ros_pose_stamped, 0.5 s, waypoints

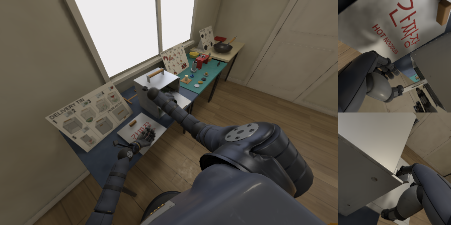R 577 -403 162, 3 -10 -99, 19 -98 10, 74, tips 15 2 125, 24 91 126, 6 92 125, -10 40 66, -21 39 59. L 507 -203 119, 40 -89 20, -8 18 98, 22, tips 15 -28 124, 21 -66 125, 4 -65 125, -13 -65 121, -27 -67 109. Base. Head -39 48. Camera 112 -49 733, 52 -42 -75, -63 -78 0
right_pose: {position: {x: 0.5767, y: -0.4030, z: 0.1623}, orientation: {x: 0.994, y: 0.098, z: 0.011, w: 0.051}}
right_gripper: {position: 0.0740}
right_thumb: {thumb_x: 0.0150, thumb_y: 0.0024, thumb_z: 0.1245}
right_index: {index_x: 0.0239, index_y: 0.0911, index_z: 0.1258}
right_middle: {middle_x: 0.0063, middle_y: 0.0917, middle_z: 0.1252}
right_ring: {ring_x: -0.0098, ring_y: 0.0400, ring_z: 0.0660}
right_little: {little_x: -0.0210, little_y: 0.0395, little_z: 0.0591}
left_pose: {position: {x: 0.5074, y: -0.2026, z: 0.1192}, orientation: {x: 0.620, y: 0.133, z: 0.162, w: 0.756}}
left_gripper: {position: 0.0224}
left_thumb: {thumb_x: 0.0154, thumb_y: -0.0278, thumb_z: 0.1243}
left_index: {index_x: 0.0211, index_y: -0.0656, index_z: 0.1255}
left_middle: {middle_x: 0.0036, middle_y: -0.0650, middle_z: 0.1252}
left_ring: {ring_x: -0.0127, ring_y: -0.0654, ring_z: 0.1214}
left_little: {little_x: -0.0272, little_y: -0.0674, little_z: 0.1094}
base: {forward: 0.0000, left: 0.0000, turn_left: 0.000}
head: {pan: -0.679, tilt: 0.843}

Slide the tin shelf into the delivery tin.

right_pose: {position: {x: 0.5494, y: -0.4210, z: 0.1745}, orientation: {x: 0.976, y: 0.203, z: 0.042, w: 0.071}}
right_gripper: {position: 0.0351}
right_thumb: {thumb_x: 0.0150, thumb_y: 0.0219, thumb_z: 0.1246}
right_index: {index_x: 0.0238, index_y: 0.0696, index_z: 0.1258}
right_middle: {middle_x: 0.0063, middle_y: 0.0695, middle_z: 0.1253}
right_ring: {ring_x: -0.0098, ring_y: 0.0399, ring_z: 0.0660}
right_little: {little_x: -0.0207, little_y: 0.0395, little_z: 0.0592}
left_pose: {position: {x: 0.5069, y: -0.2030, z: 0.1194}, orientation: {x: 0.620, y: 0.133, z: 0.162, w: 0.756}}
left_gripper: {position: 0.0226}
left_thumb: {thumb_x: 0.0155, thumb_y: -0.0277, thumb_z: 0.1245}
left_index: {index_x: 0.0210, index_y: -0.0655, index_z: 0.1255}
left_middle: {middle_x: 0.0036, middle_y: -0.0650, middle_z: 0.1251}
left_ring: {ring_x: -0.0128, ring_y: -0.0650, ring_z: 0.1209}
left_little: {little_x: -0.0271, little_y: -0.0674, little_z: 0.1094}
